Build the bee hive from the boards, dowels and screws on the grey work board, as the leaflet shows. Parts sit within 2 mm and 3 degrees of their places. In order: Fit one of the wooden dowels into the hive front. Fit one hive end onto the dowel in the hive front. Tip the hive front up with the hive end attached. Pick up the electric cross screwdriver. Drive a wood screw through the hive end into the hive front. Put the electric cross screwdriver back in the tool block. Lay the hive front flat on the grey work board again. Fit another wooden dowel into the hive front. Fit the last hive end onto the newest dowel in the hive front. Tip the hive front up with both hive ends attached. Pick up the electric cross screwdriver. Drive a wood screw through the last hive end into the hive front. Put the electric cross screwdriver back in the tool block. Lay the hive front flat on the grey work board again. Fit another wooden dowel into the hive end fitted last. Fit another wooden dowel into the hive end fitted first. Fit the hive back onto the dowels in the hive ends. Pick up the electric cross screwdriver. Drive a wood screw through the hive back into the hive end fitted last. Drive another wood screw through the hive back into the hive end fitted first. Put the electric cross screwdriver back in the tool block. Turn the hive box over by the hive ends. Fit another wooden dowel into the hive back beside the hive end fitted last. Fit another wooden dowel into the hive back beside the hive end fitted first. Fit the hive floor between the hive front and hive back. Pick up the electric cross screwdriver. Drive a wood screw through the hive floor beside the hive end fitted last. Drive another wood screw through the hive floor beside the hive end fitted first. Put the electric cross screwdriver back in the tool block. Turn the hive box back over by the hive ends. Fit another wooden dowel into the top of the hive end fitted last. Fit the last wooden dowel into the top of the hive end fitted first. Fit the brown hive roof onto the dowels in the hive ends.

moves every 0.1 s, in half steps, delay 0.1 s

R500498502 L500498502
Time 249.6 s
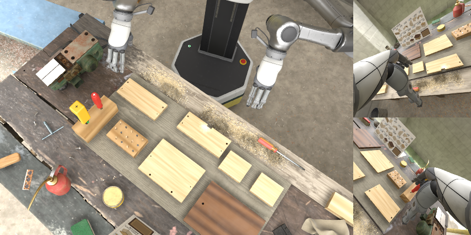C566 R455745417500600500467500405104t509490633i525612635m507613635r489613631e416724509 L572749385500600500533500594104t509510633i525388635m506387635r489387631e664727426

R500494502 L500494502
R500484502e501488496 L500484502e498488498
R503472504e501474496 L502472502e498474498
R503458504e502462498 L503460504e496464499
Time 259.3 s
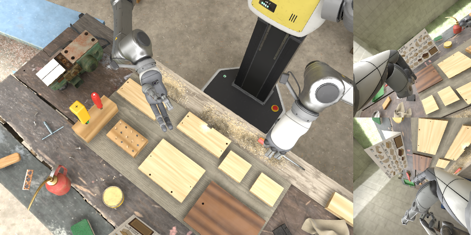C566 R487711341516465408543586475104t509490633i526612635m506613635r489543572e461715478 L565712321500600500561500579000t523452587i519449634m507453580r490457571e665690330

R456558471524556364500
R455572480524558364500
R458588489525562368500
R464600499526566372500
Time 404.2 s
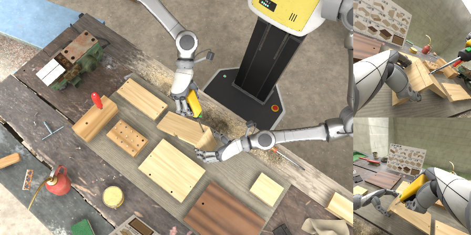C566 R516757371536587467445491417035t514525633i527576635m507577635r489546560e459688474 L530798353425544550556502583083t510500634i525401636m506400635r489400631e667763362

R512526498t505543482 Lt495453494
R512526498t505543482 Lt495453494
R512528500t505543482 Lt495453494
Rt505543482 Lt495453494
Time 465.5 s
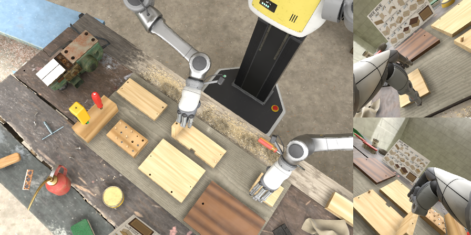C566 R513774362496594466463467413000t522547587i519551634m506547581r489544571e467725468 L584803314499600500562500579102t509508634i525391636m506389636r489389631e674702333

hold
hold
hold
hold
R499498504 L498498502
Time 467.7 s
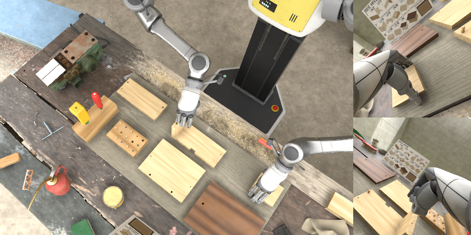C566 R513773362496594466463467413000t522547587i519551634m506547581r489544571e467725468 L585812313500600500561499579100t509508634i525392636m506390636r489391631e672709334

Lt501496500i500500499m500505500r500505500
Lt501496500i500494498m500505500r500505500
Lt501496500i500492498r500505500
Lt500501500i500492498m500505500r500505500
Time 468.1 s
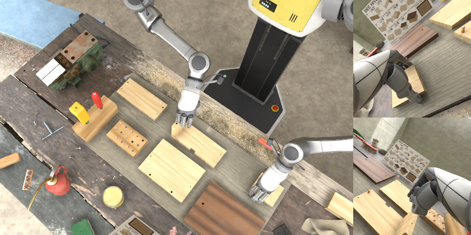C566 R513773362496594466463467413000t522547587i519551634m506547581r489544571e467725468 L585812313500600500561499579092t510504634i525395637m506396635r489397631e672709334

Lm500505500r500505500
Lm500505500r500501500
Lm500505500
Lm500505500
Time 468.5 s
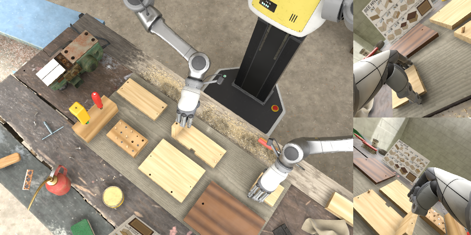C566 R513773362496594466463467413000t522547587i519551634m506547581r489544571e467725468 L585812313500600500561499579095t509506634i525388635m506401635r489400631e672709334

Lt500482502i500510502r500501500
Lt502462501i499520504m500509499r500504500
Lt503447496i499528504m500514498r500505501
L501492504t502453495m500519497r500508501
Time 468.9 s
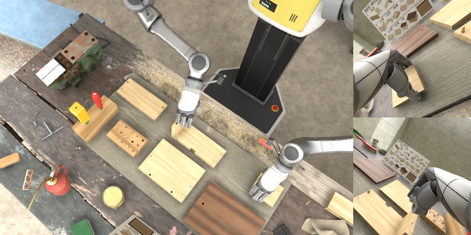C566 R513773362496594466463467413000t522547587i519551634m506547581r489544571e467725468 L585812314500600500561499579085t510499635i524398638m506399635r489399631e672709334

L497468504502502502500t502454495i499521502m500521498r500510501e497474494
L489442508506502503500t502454495r500509500
L476440517515504510500t501454495
L463452527526506515500t501453494m500520497
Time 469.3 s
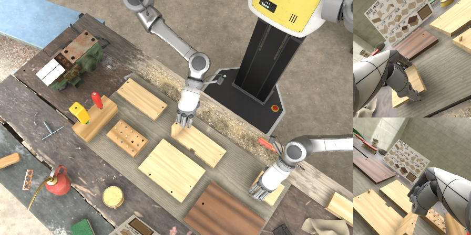C566 R513773362496594466463467413000t522547587i519551634m506547581r489544571e467725468 L582803315496600507563497578084t510500635i525399638m506400636r489400631e674702333

L455462528531508518500t501453494r500509500
L453464526531508518500t501453494
L455466528531508518500t501453495
L457466528531506520500t501453495
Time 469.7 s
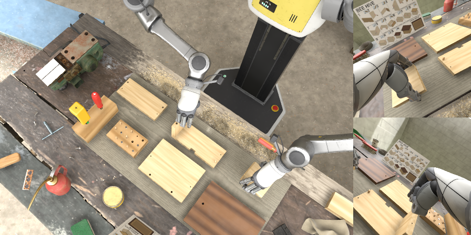C566 R513773362496594466463467413000t522547587i519551634m506547581r489544571e467725468 L573796321486595527567489573084t510500634i525399638m506400635r489400631e672698332

L463470525529504522500t501453495m500519498
L467474523525502525500t501453495
L474480520524498527500t501453495
L480484517522494529500t500453495
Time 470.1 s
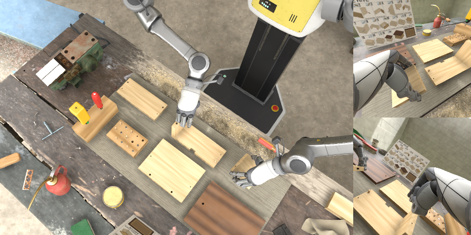C566 R513773362496594466463467413000t522547587i519551634m506547581r489544571e467725468 L563789328469582548572487568084t510500634i525399638m506400635r489400631e672699332

L482486516522494529500t500453495
L484486516522494531500t500453495
L482488516520492532500t500453495
L482490516520492530500t500453495i499519502
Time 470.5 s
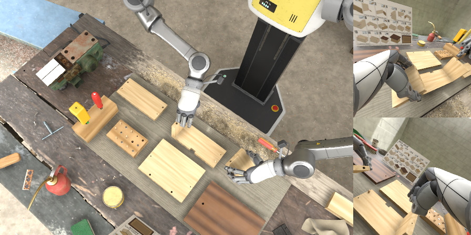C566 R513773362496594466463467413000t522547587i519551634m506547581r489544571e467725468 L559786330452566558571491570084t510500634i525399638m506400635r489400631e677708335

L482488516522492529500t500453495
L482488516522492531500t500453495
L480490517520492532500t500453495
L482490516520492530500t500453495
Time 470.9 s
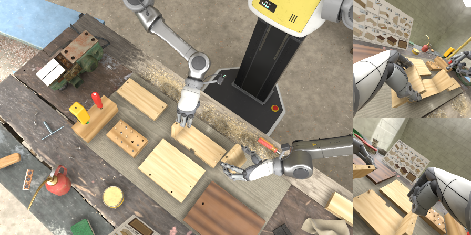C566 R513773362496594466463467413000t522547587i519551634m506547581r489544571e467725468 L554783334435541564569496573085t510500634i525398638m506400636r489400631e681727342

L482490518522492529500t499453495
L478488519522492529500t499453495e493574537
L478488519520492530500t499453495e485574538
L480494519520492530500t499453495
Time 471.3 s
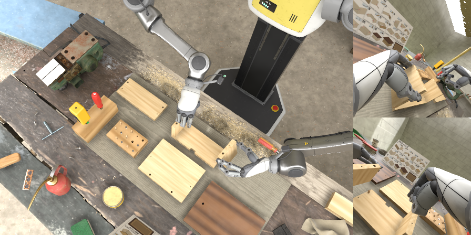C566 R513773362496594466463467413000t522547587i519551634m506547581r489544571e467725468 L550780337426518565566498575085t510500634i525398638m506400636r489400631e681738347

L484512514515494522500t499453495
L489530511510496515500t499453495
L495526507t499453495
L501516504t499453495
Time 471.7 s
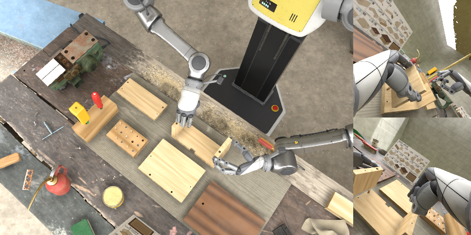C566 R513774362496594466463467413000t522547587i519551634m506547581r489544571e467725468 L546783339422500563563500578085t510500634i525398638m506400636r489400631e677751354

L501506504t499453495
Lt498453495
L500498502t498453495
Lt498453495
Lt498453495
L500500502503500504500t498453495
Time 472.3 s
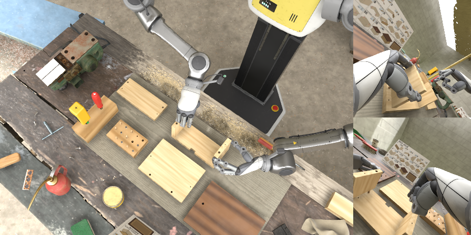C566 R513773362496594466463467413000t522547587i519551634m506547581r489544571e467725468 L546784339422501563563500578085t510500634i525398638m506400636r489400631e676751355

L500502502505500505500t498453495
L502502502505500505500t498453495
L502500500503498506500t498453495
L500500502503498504500t498453495
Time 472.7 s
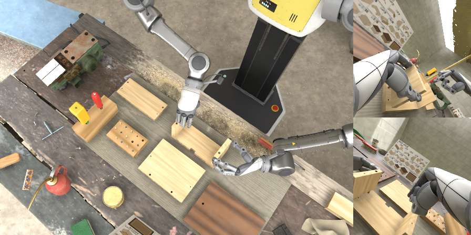C566 R513773362496594466463467413000t522547587i519551634m506547581r489544571e467725468 L547785339422496563563500578085t510500634i525398638m506400636r489400631e675752355

Lt497453495
L500498502t497453495
Lt497453495
Lt497453495
Lt497453495
Lt497453494i499519501r501509501
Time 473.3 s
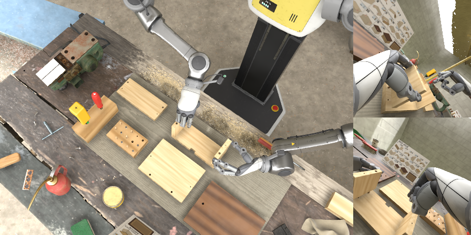C566 R513773362496594466463467413000t522547587i519551634m506547581r489544571e467725468 L547785339422494562562500578085t510500634i525398638m506400636r489400631e675753355

L501500504t497453494
L501504504t497453494
L500508502t497453494r500508500
L500508502t497453495m500519498
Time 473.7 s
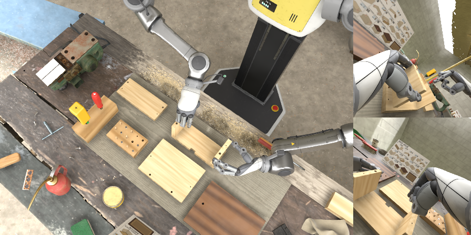C566 R513773362496594466463467413000t522547587i519551634m506547581r489544571e467725468 L547786339422494562562500578084t510500634i525400638m507400636r490400632e675753356

L500512502t497453495
L500514502t497453495
L500514500t497453494r499509500
L502514500500500498500t497453494i497517501
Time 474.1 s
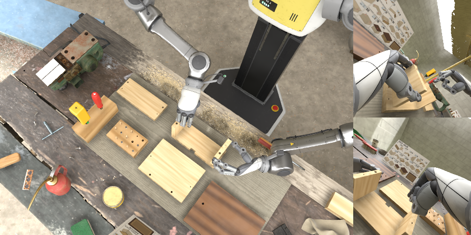C566 R513773362496594466463467413000t522547587i519551634m506547581r489544571e467725468 L546786339422494562563501578084t510500634i526400638m508400636r490400631e674754356

Lt497453494
Lt503451495i497519501m498516498r498507500
Lt503451495
Lt503451495
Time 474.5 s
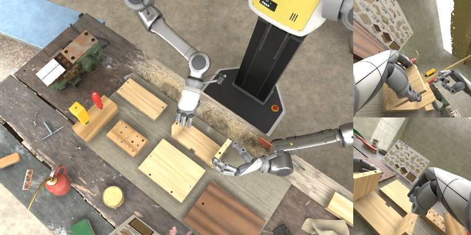C566 R513773362496594466463467413000t522547587i519551634m506547581r489544571e467725468 L546786339422494563563501578084t510500634i526400638m508400635r490400631e674754356

Lt503451495
L502512500t503451495
Lt503451495
Lt503451494
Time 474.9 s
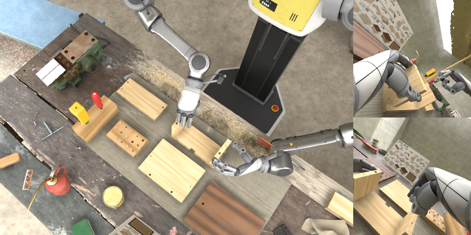C566 R513773362496594466463467413000t522547587i519551634m506547581r489544571e467725468 L546786339422494563563502578084t510500634i526400638m508400635r489400631e673754356

Lt503451494
L502512500t503451494
L502506500t503451494
L502498500t503451494
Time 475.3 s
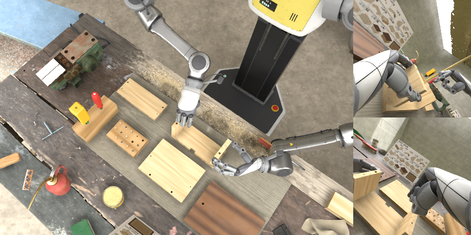C566 R513773362496594466463467413000t522547587i519551634m506547581r489544571e467725468 L546786339422494563563501578084t510500634i526400638m508400635r489400631e673754356

L502492500t503451494
L502488502t503452494
L503488504t502452494r501507500
Lt502452494
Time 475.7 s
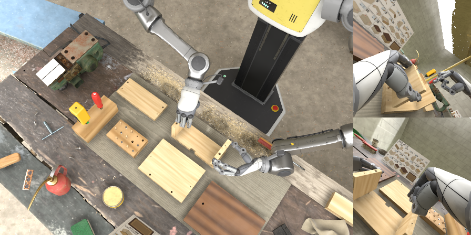C566 R513773361496594466463467413000t522547587i519551634m506547581r489544571e467725468 L546785339422495562563500578084t510500634i525400638m506400635r488400631e675753355

Lt502452494m500517498r501508500
Lt502452494
Lt502452494
Lt501452494
Lt501452494
L501498504497500496500t501452494
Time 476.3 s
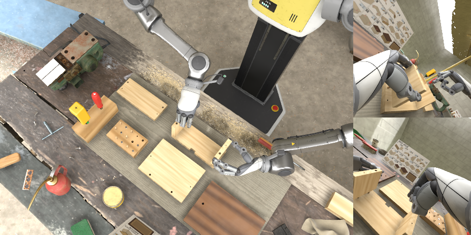C566 R513773362496594466463467413000t522547587i519551634m506547581r489544571e467725468 L547785339422494562563500578084t510500634i525400638m507400635r488400631e675753355

L501498504495500495500t501452494
Lt501452494
Lt500452494
L500498502500500498500t500452494
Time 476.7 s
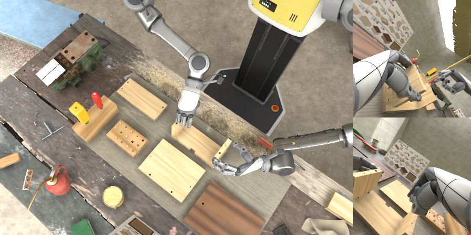C566 R513773362496594466463467413000t522547587i519551634m506547581r489544571e467725468 L547785339422498563563500578084t510500634i525400638m507400635r488400631e676752355

Lt500452494
Lt500452494i499520501
Lt500452494
L501500504t500452494
L501502504500502500500t499452494
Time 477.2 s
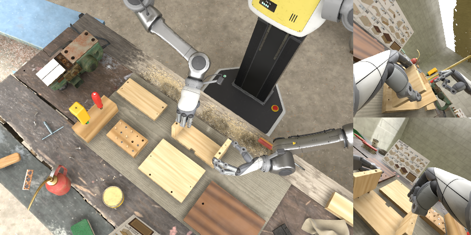C566 R513773362496594466463467413000t522547587i519551634m506547581r489544571e467725468 L547785339422498563563500578084t510500634i525400638m507400635r488400631e676752355

L500504502t499452494
L500504502t499452494
L500506502t499452494
L500506502t499452494m500517498
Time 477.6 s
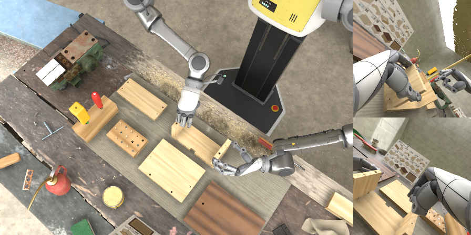C566 R513773362496594466463467413000t522547587i519551634m506547581r489544571e467725468 L547786339423498563563500577084t510500634i525400638m507400635r488400631e675752355

L501506504t499452494
L501508504t499452494
L500510502t498452494
R500500502 Lt498452494i499520501
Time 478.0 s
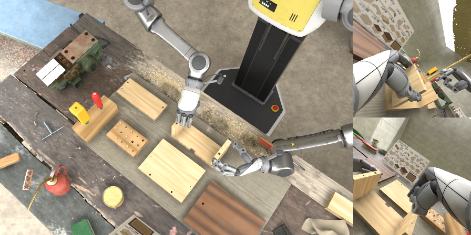C566 R513773362496594466463467413000t522547587i519551634m506547581r489544571e467725468 L547787339423498563563500577084t510500634i526400638m507400635r489399631e675752355

Lt498452494
L498506502t498452494
Lt498452494
Lt498452494r500507501
Lt498452494
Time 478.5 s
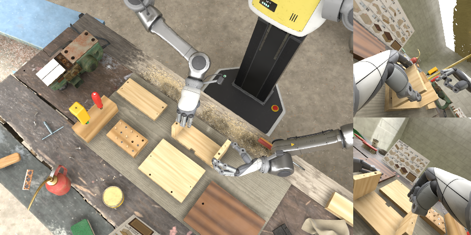C566 R513774362496594466463467413000t522547587i519551634m506547581r489544571e467725468 L546788339423498563563500577084t510500634i526400638m508400635r489400631e674753355

Lt498452494r500508501
L500498502t498452494
Lt498452494r499507500
Lt498452494
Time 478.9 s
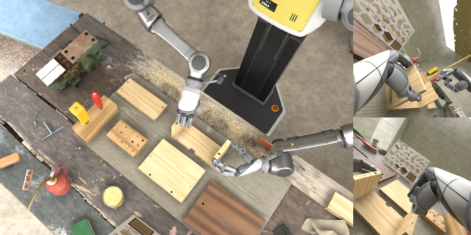C566 R513774362496594466463467413000t522547587i519551634m506547581r489544571e467725468 L546787339422498563563499578084t510500634i526400638m508400635r489399631e674752355

Lt498452494
Lt498452494r500508500
L500498502t498452494
Lt498452494
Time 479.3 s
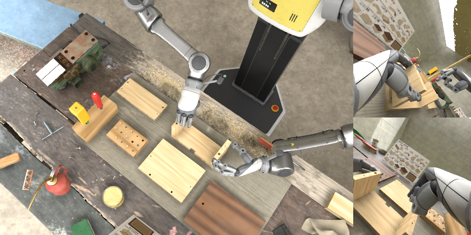C566 R513774362496594466463467413000t522547587i519551634m506547581r489544571e467725468 L546787339423498563563500577084t510500634i526400638m507400635r489399631e674752355

Lt498452494
Lt498452494
Lt498452494
Lt498452494
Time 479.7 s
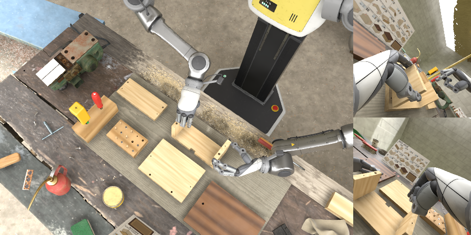C566 R513774362496594466463467413000t522547587i519551634m506547581r489544571e467725468 L546787339423498563563500577084t510500634i526400638m507400635r489400631e675752355

Lt498452494
Lt498452494
Lt497461497i499516501m500513499r500506500
Lt498485501i500506501m500505500r500502500
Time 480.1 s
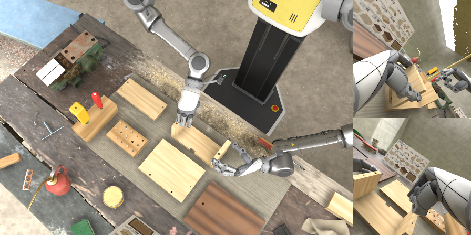C566 R513774362496594466463467413000t522547587i519551634m506547581r489544571e467725468 L546787339423498563563500577084t510500634i526400638m507400635r489400631e675752355

Lt500501500i500499500m500499500r500499500
hold
Lm500499500r500499500
Lt500499500i500499500m500499500r500499500
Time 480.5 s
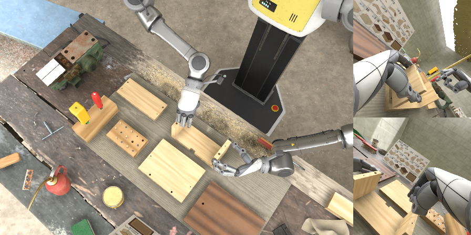C566 R513774362496594466463467413000t522547587i519551634m506547581r489544571e467725468 L546787339423498563563500577088t510503634i526398637m507398635r489398631e675752355

Lt500501500m500497500r500497500
Lt499506500i500497500m500493500r500493500
Lt499507499i499494498m499491500r500491500
Li499493498r500493500
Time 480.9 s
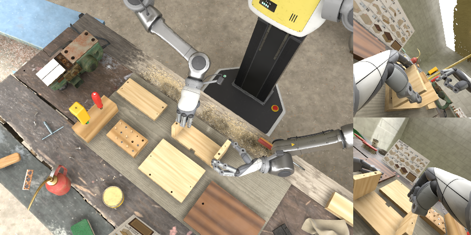C566 R513774362496594466463467413000t522547587i519551634m506547581r489544571e467725468 L546787339422498563563500578096t509506634i526395637m508393636r489393631e675752355

R504498499 L502498502
R531496476 L513502492
R564496449e537516425 L528506482i500497499
R582496435e550516407 L541504470498500498500
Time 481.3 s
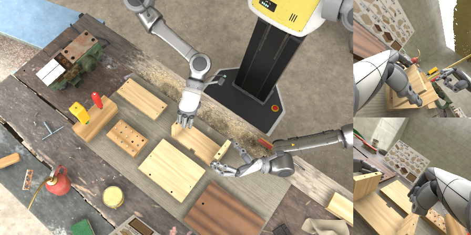C566 R517773358496594466463467413000t522547587i519551634m506547581r489544571e471727460 L548788338423498563563500577104t509510633i525389635m507388635r489388631e676751354

R584494433e556514408 L546498464494498497500
R582492435498500500500e561512411 L537490473486496488500
R579494439e562512419 L524482483477494481500
R557510458e551516445 L517478488473494477500i499500500
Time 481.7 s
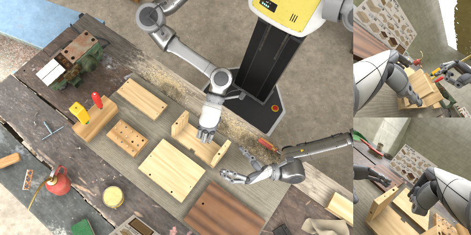C566 R535773343496594466463467413000t522547587i519551634m506547581r489544571e483729441 L557788331421508561561502579104t509510633i525389635m507388635r489388631e683745353

R531528478e537522473 L517480488473494475500i499500500
R511534492e521522493 L515480490473496475500i500499500
R502532500e512518500 L513480490473496475500i501500500
R500526502 L513478488472498473500
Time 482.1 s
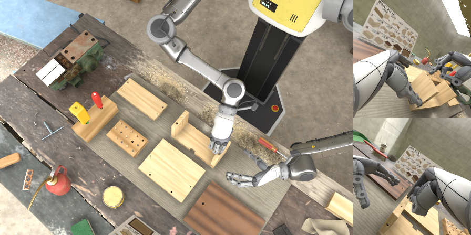C566 R542778337496594466463467413000t522547587i519551634m506547581r489544571e488732438 L560785328422531555559506580104t509510633i524389635m507388635r489388631e688741353

R501522504 L513480488472498473500
R499530504i499501500 L513482488474500473500
R498534502 L512484486474500473500
R498540500 L510482487474502473500
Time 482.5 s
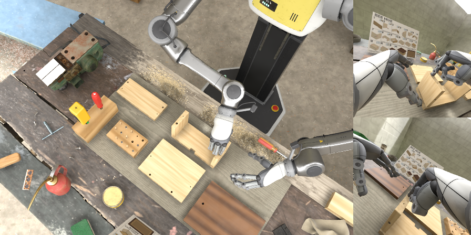C566 R542781338496593465463466414000t522547587i519552634m506547581r489544571e490735439 L564782324432559543560511579104t509510633i525390636m507388635r489388631e693732350

R498544502i499502501 L510484487476502473500
R498544502 L510484487476504473500
R496542503 L510484487476504471500
R494528501 L510484485476504471500
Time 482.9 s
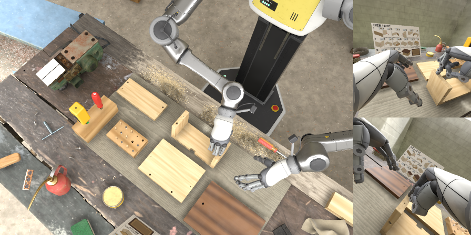C566 R543783338496593463463464414000t522547587i518553635m506547581r489544571e490737439 L567779321447579531564513576104t509510633i525390636m507388635r489388631e692721345

R494508501e497492494 L508484485478506471500
R496482499i500499500e492478489 L508484487480506468500
R492456503i500499500e487468492 L511482489480506468500
R475442525e468466514 L511480492480506468500
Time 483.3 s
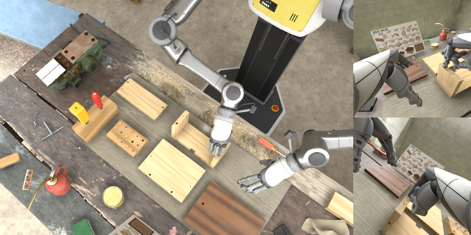C566 R542781337496594465463467413000t522547587i518552635m506547581r489544571e488733438 L570778316467593519569510571104t509510633i525390636m507388635r489388631e688709340

R452448549e451468539 L510480497480508468500
R429466562e439472560 L509482495480508468500
R418480565e437474575 L507484493482506468500
R416486566e442476582 L505490493487504476500
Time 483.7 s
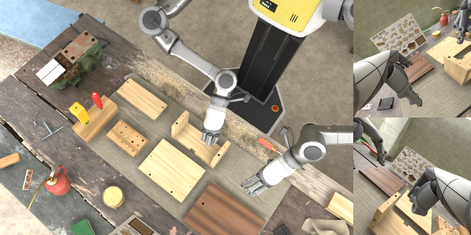C566 R530771347496594465463466413000t522547587i519551634m506547581r489544571e476727451 L573774314490599505574504567104t509510633i525390636m507388635r489388631e682701336

R416486566e447474586 L503494496492504485500
R418486567e451470589 L502496500495502493500
R418486569e456466593
R418488569e462464594 L501498504
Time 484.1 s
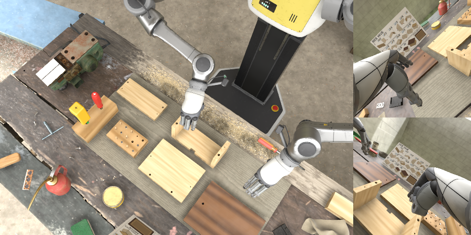C566 R514769359496594465463467413000t522547587i519551634m506547581r489544571e467723466 L574773312500600500576500565104t509510633i525390636m507388635r489388631e680699335

R418488567e468460593
R416486566
R420486563
R440490550
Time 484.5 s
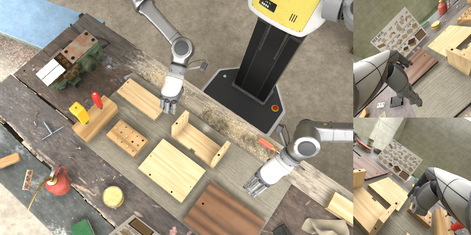C566 R496766373496594466463467413000t522547587i519551634m506547581r489544571e460714487 L574773312500600500576500565104t509510633i525390636m507388635r489388631e680699335

R464494531
R484496514
hold
hold
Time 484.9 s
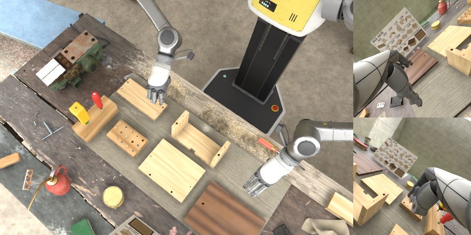C566 R487765381496594466463467413000t522547587i519551634m506547581r489544571e458710498 L574773312500600499576500565104t509510633i525390636m507388635r489388631e680699335

hold
hold
Rt500501507i499509503m500500503r500500501
Rt496494528i499526505m499504521r500498512
Rt491471545i501541504m499520542r499505536
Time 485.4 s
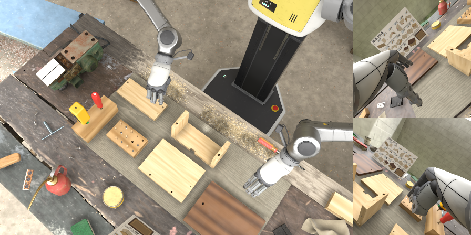C566 R487765381496594466463467413000t522548588i519552635m506547581r489543571e458710498 L574773312500600499576500565104t509510633i525390636m507388635r489388631e680699335

Rt488446538i503551499m500551548r498542557
Ri504535497m501554532r500562547
Rt495469502i503524496r500556522
Rt498488498i504511497m501521501r499529502
